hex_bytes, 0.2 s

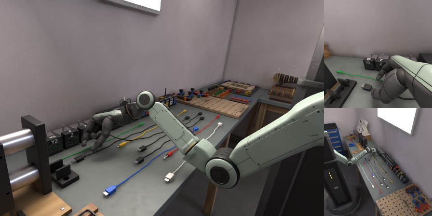R -227 380 623, -37 77 -53, -82 0 58, 16, tips 19 32 148, 20 81 150, 8 52 89, -14 48 79. Base. Camera 425, 3 33 94, 100 -9 0

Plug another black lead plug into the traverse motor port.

87B8049227F180480FDDF800800800800800800800800800800800800800800800
